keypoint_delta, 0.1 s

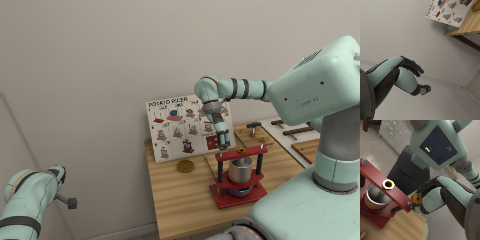R 112 484 652, 3 100 0, 21 -1 -98, 22, tips 12 21 104, 18 56 106, 3 55 105. L -382 475 473, -36 90 24, 6 28 -96, 34, tips 12 -16 104, 18 -63 105, 4 -63 105. Base. Camera 745, -3 50 86, 100 7 0

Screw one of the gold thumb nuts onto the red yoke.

R496509493500500485502500517t501510498i500492498m500497499 L500500500501500500501500500t500500500i500500500m500500500 B500500500
